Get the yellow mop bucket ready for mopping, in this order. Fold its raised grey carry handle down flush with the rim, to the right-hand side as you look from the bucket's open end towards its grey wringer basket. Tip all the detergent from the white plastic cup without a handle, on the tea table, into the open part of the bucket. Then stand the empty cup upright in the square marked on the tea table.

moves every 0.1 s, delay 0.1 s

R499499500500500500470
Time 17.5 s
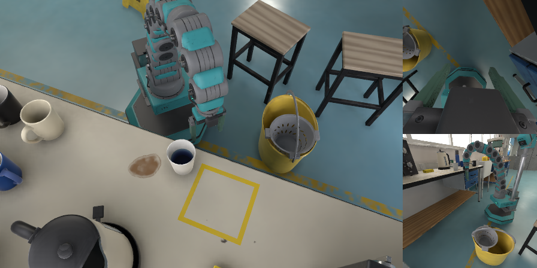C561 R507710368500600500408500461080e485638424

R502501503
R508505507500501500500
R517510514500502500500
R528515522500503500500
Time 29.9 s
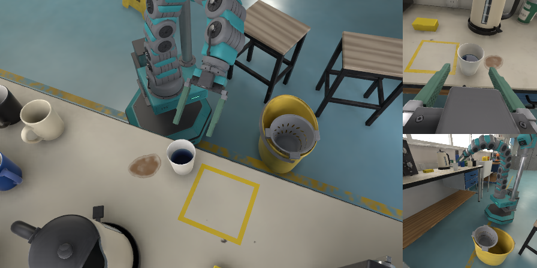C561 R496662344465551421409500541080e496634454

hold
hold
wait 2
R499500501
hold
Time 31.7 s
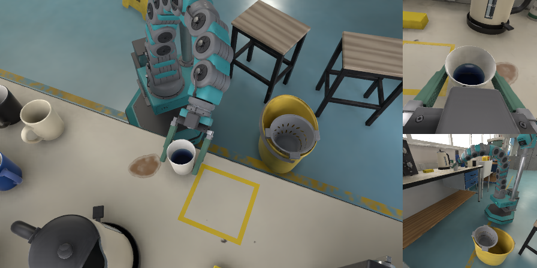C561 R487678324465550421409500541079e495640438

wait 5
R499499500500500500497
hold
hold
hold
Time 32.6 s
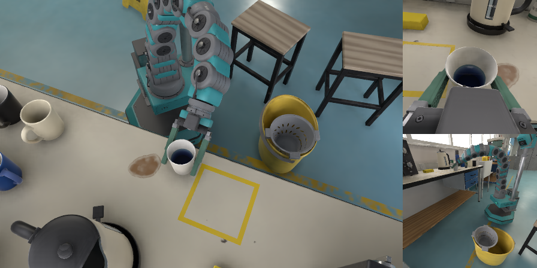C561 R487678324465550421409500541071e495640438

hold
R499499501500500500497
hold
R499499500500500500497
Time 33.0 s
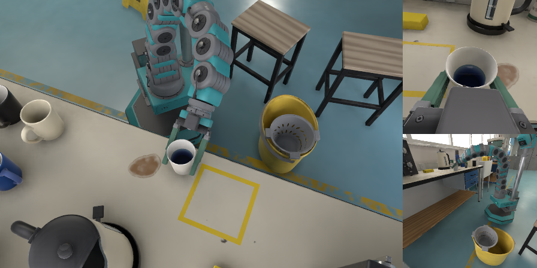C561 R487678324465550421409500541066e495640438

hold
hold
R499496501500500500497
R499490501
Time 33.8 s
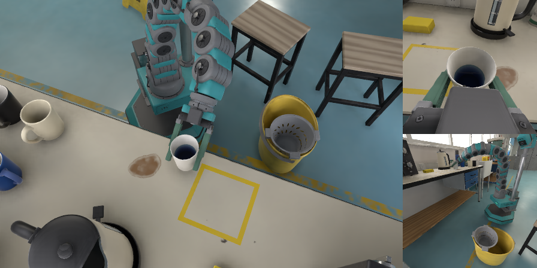C561 R493672326470548418406500534063e494638443

R551499518496482501500
R552501519496481501500
R552501520497482501500e498499518
R554500520497481501500e497499515
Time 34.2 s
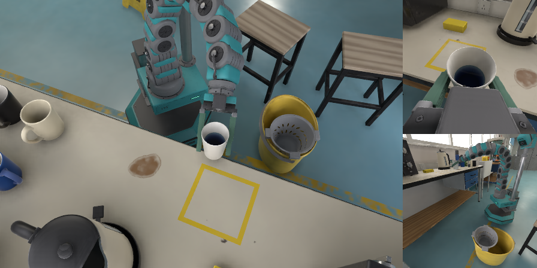C561 R516671334492543410400499508063e496638454

R554502520497481501500
R553502520497481501500
R553502520497481501500
R553500521496481501500
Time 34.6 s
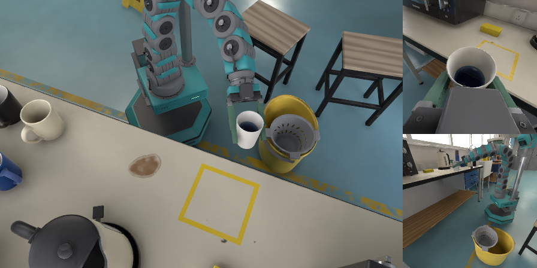C561 R540672343517538409402496480063e497639459

R554500522496481501500
R553501522497481501500
R553502522497481501500
R553502522496481501500
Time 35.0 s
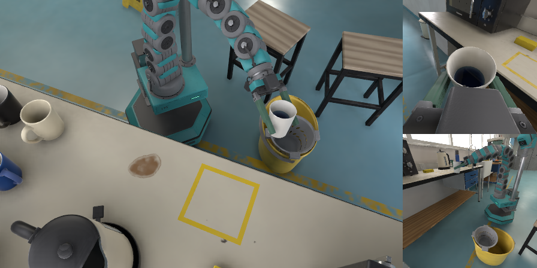C561 R565672352541534415411492454063e499640459

R554502522496481501500
R552503522497481501500
R552502522497480501500
R552501523496480501500
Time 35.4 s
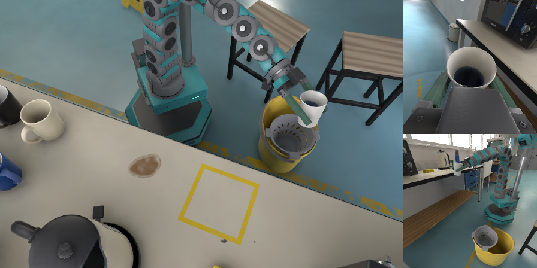C561 R589674362563530428428487432063e500641452

R552501524496481501500
R553501524496481501500
R550502523496482501500
R545505523496483501500
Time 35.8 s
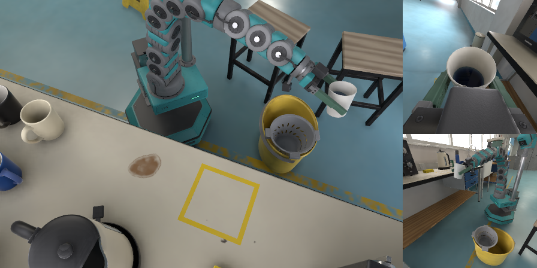C561 R615675374582528450453481414063e504646437

R541508524496484501500
R536514525497485501500
R530517526497486500500
R523524528497488500500
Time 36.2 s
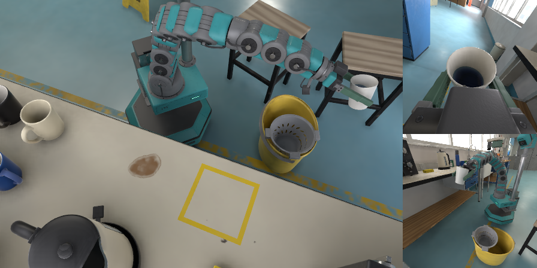C561 R631679384590528467473476407063e510659426

R515528527498490500500
R508534528498491501500
R503537529498493501500
R499541531498493500500
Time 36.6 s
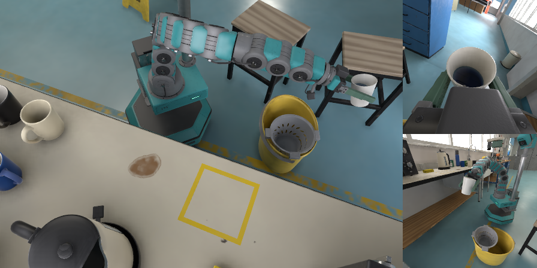C561 R637694396594527479487473405063e512666424

R496544530499493500500
R495543530499494500500
R495544531499494500500
R494546532499494501500e509516501
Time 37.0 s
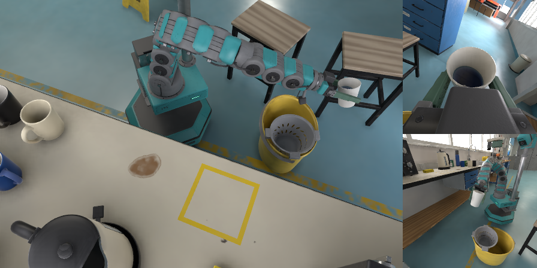C561 R636714410595527487496470405063e515668427

R495546531499494501500e510519500
R495545530499493501500e515519501
R495545531499493501500e516519503
R495543530500494500500e518521503
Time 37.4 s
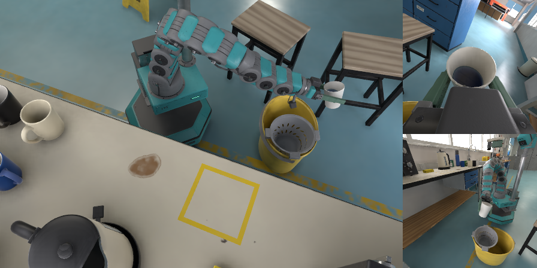C561 R635734423596528495505469405063e521676428

R495546531500494501500e520523504
R496546530499494501500e522525504
R496544531498494500500e523527505
R495544530499494500500e524529506
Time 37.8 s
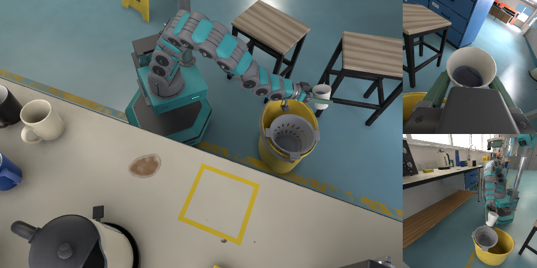C561 R633757439596529504514467407063e531687431

R495545529499494501500e524530507
R496544530499494501500
R496545531499494500500
R495545530499494500500
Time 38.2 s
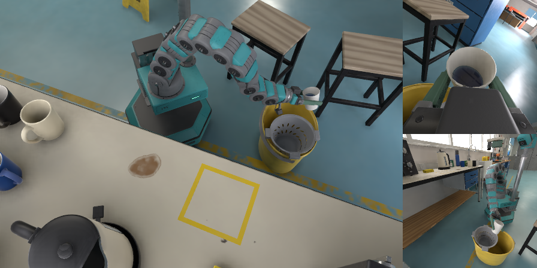C561 R632776450595530512522466409063e542701435

R495541528499495500500
R496534524499496500500
R497526519499496501500
R498517512
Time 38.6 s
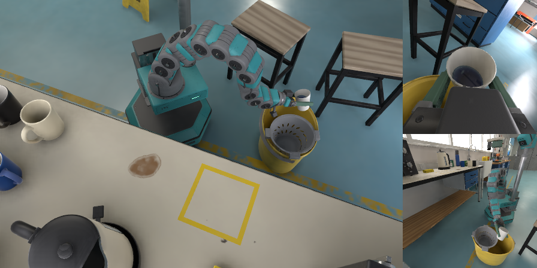C561 R630795463593531519530465411063e550714440

R498507506499499500500
R499502502
hold
hold
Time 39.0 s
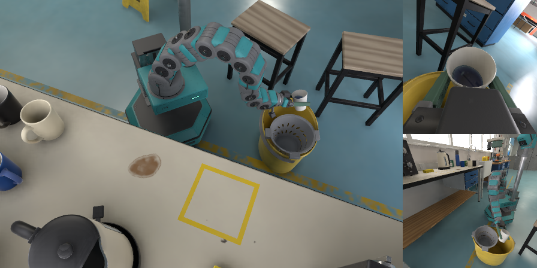C561 R630797464593531519530464412063e551716441

hold
hold
hold
hold
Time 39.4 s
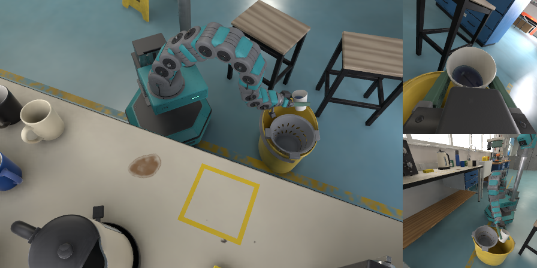C561 R630797464593531519530464412063e551716441

hold
R500498500493497498500
R500498500485495496500
R499499500479493495500
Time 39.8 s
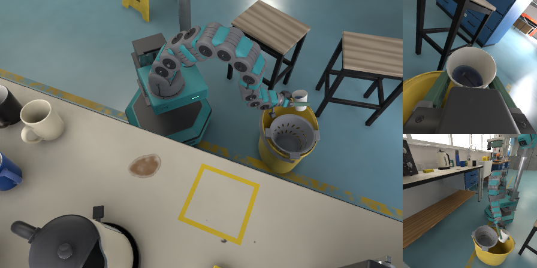C561 R630797464593531520532457416063e553716444

R499499501475492495500
R500498501474492494500e506499519
R500498500475492494500
R500499499476492495500
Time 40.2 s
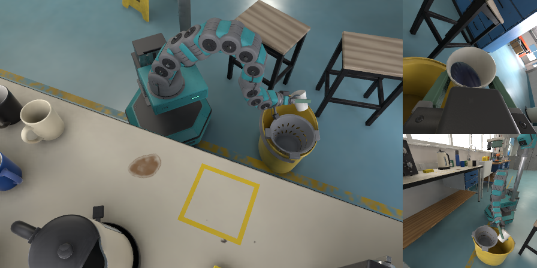C561 R630797464593531520536427442063e555715452

R500498500477493495500
R500498501477493495500
R500498501477492495500
R500498500477492495500
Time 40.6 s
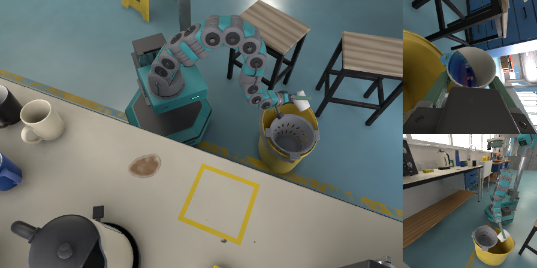C561 R630797464593531520535409477063e556716463

R499499499477493495500
R499499500477493495500
R500498501477493495500
R500498500477493494500
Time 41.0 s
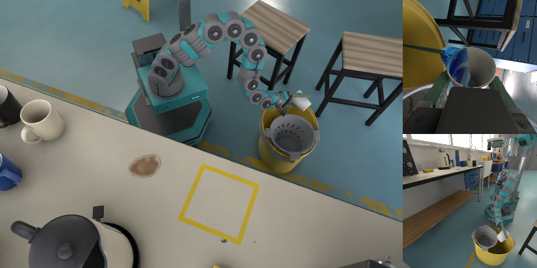C561 R630797464593531520529405515063e555719473

R500499500476492494500
R500499501474492494500
R499498500473492494500
R499499500473491494500
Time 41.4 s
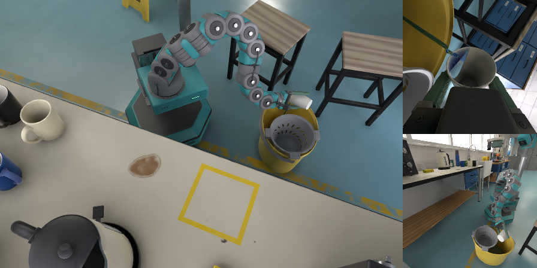C561 R630797464593531519516417553063e553725483

R500499500474491495500e499504505
R500499500478493495500
R499499500483495496500
R499499500491497498500
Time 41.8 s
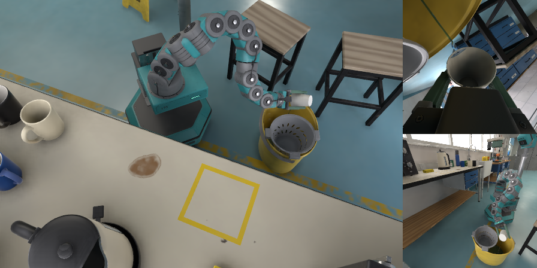C561 R630797464593531520502441581063e551728486

R500498500
R500499500500500500500
Re506489487
hold
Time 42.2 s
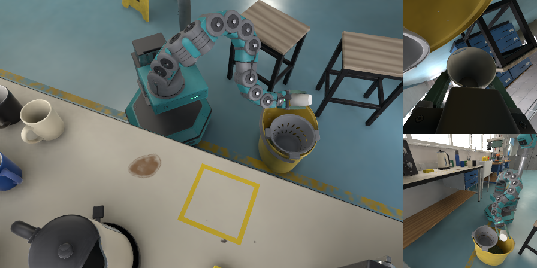C561 R630797464593531520500446584063e552726484

hold
hold
hold
hold
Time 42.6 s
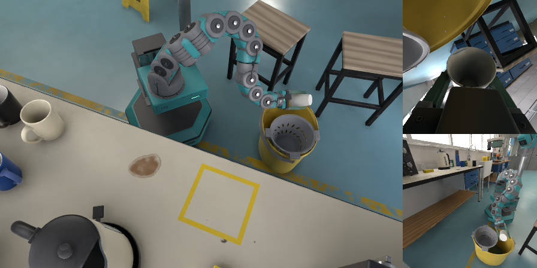C561 R630797464593531520500445584063e553725483

hold
R499499500512504502500
R500499500526509505500
R500499500537512508500
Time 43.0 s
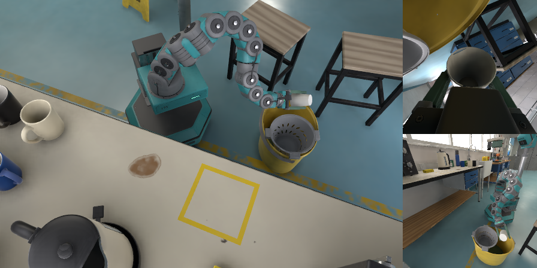C561 R629797464593531520506435576063e554723479

R500498500544514509500
R500498500544514509500
R499499501540513509500
R499499500533511507500
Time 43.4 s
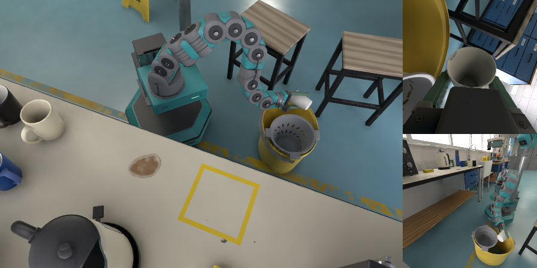C561 R630797464593531520529405510063e556716464

R499498499524508505500
R500493495514504503500
R500485489506503500500
R501473480503504499500e488481479
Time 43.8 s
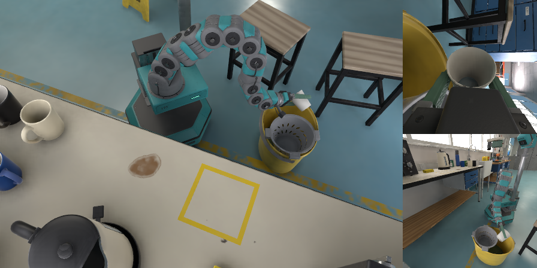C561 R630794462594530519533407483063e555713456

R501463471504505499500e482471473
R501458466505506499500e480469476
R502457465505506498500
R502456465506507498500
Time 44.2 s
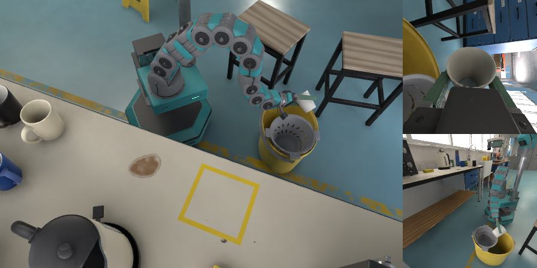C561 R630779449595527513530408475063e546699445

R501457465506507499500
R501455465505507498500
R500457465505507498500e476474480
R501456465506507498500
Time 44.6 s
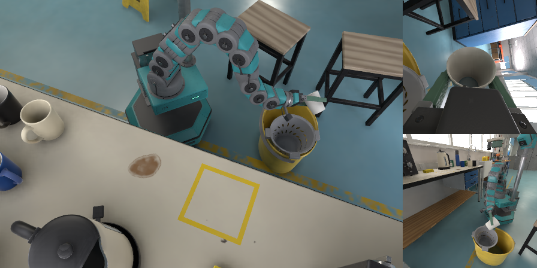C561 R631760434597524505525410464063e535687437

R501456465506507499500
R501456465505507498500
R501457465506507498500
R501457465506507499500
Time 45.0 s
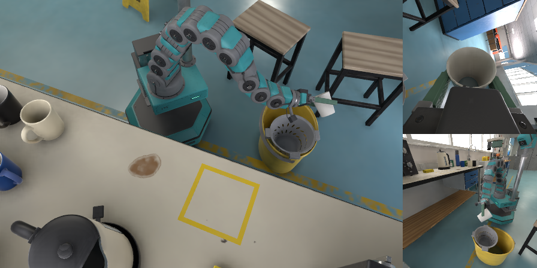C561 R632741417598522497518413454063e525677429

R501454465505507498500
R500455466505507498500
R501456465506507498500e482489486
R501456466506507498500e484491486
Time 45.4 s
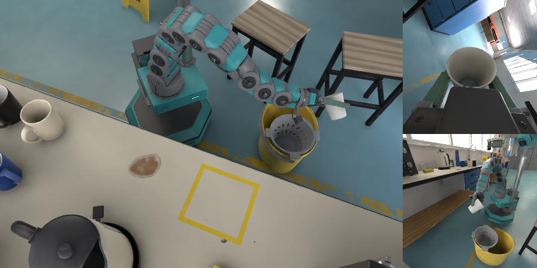C561 R633721402597520489511417445063e516670423

R501457466506507498500
R501457465505507498500
R500456463505508498500
R500455465505508498500
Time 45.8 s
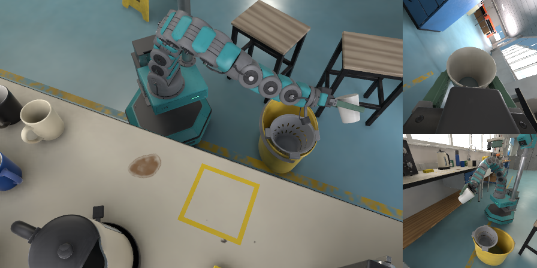C561 R633702385596519481503423437063e513664420

R501454464505507498500
R502456466506507498500
R501457467506507498500
R497459467506507498500
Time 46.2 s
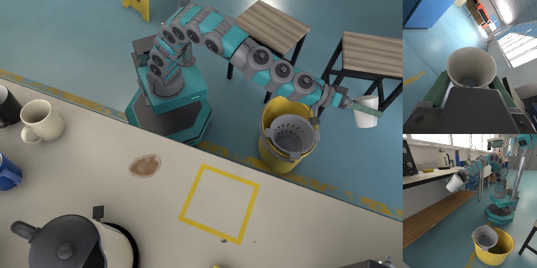C561 R634683369594519472494429430063e520656425

R494464469506507498500
R488471470507507497500
R482476471507507497500
R475482472507508498500
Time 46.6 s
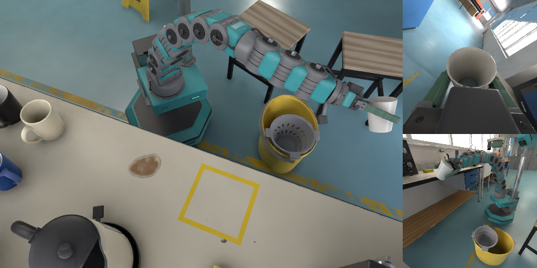C561 R629668354591520463483436425063e521655422

R469487474508509498500
R461493475509510497500
R456499476509510497500
R452503476509510498500
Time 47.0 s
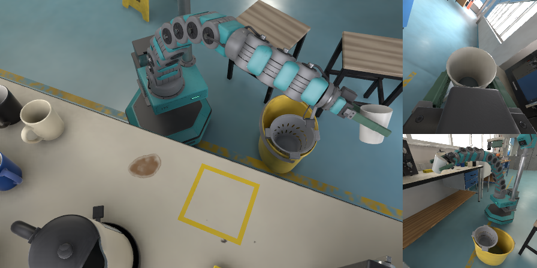C561 R614663343586522453470447421063e513651422

R449502477509511498500
R448503478509511498500
R448506478509511498500e477492500
R448505477509511498500
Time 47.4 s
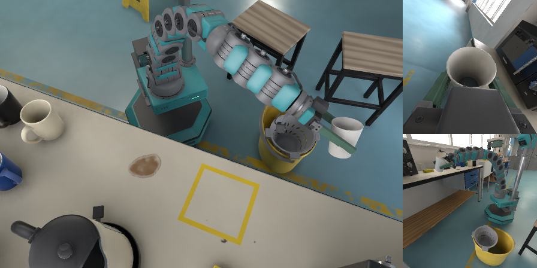C561 R592665332578526443455460420063e502647423

R448503478509511498500
R447504478510511498500
R447505478510511498500
R447505477509511498500
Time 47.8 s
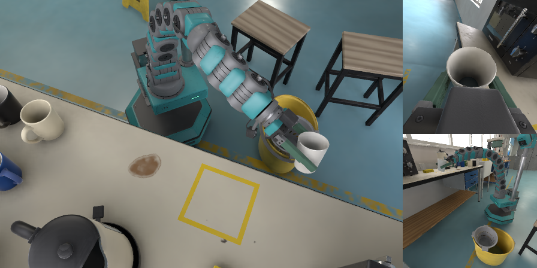C561 R569667322569532435441473424063e493644423

R448505478509511498500
R448505478510511498500e482498490
R447504478509511498500
R447504478509511498500
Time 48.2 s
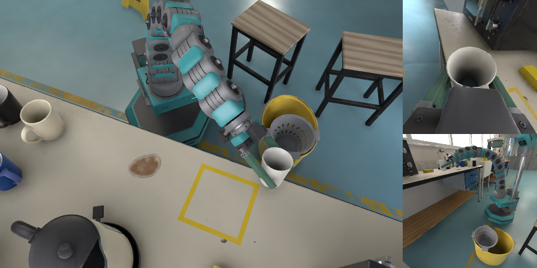C561 R545670311559540430428486432063e485644419

R449504479509510498500
R452505480508510497500
R458508483508509498500
R472510490505506499500
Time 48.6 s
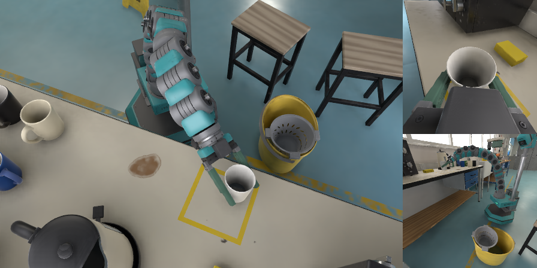C561 R523673302549548427418498443063e478645413

R485511495502503499500
R494510498
R498507500
R500504501500500501500
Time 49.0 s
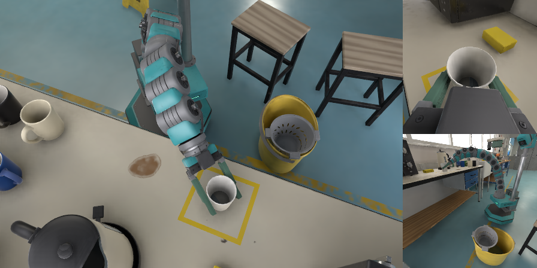C561 R518678299546550427415500447063e476646412

hold
hold
hold
R499500501500500500517
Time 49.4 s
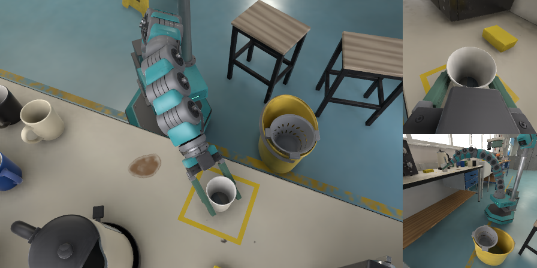C561 R518678300546550427415500447063e477646412

hold
hold
hold
hold
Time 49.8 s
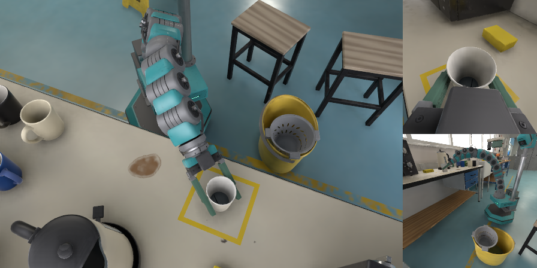C561 R518678300546550427415500447066e477646412

hold
hold
R500499500
R498498503
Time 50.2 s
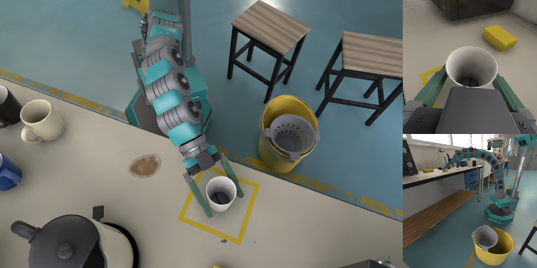C561 R518678300546550427415500447080e477646412

R495495507
R491490514
R486486522
R483481527e487485525
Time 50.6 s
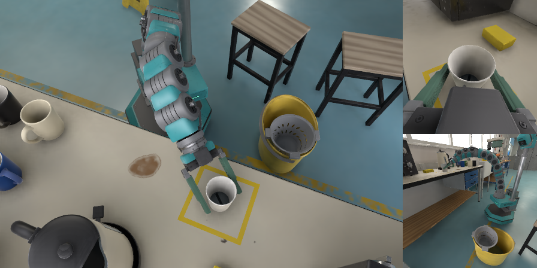C561 R515676304546550427415500447080e475642418

R482476528e486484526
R482474528
R482474526
R486478521
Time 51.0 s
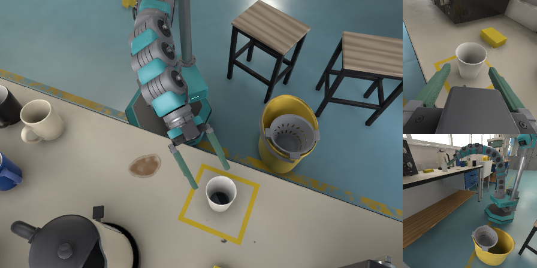C561 R507665317546550426415500447080e470636430

R491484514
R494492507
hold
hold
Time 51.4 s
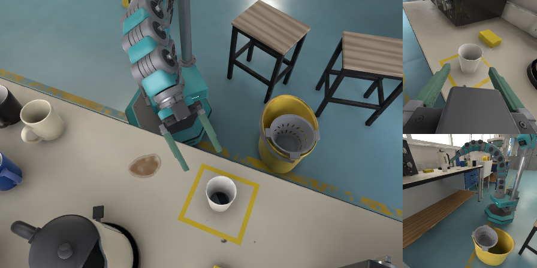C561 R504660322546550427415500447080e468634434

hold
R500499501
hold
hold
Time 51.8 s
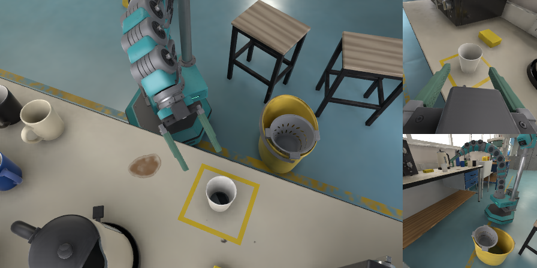C561 R504660322546550427415500447080e469634434

R499499501
hold
hold
hold
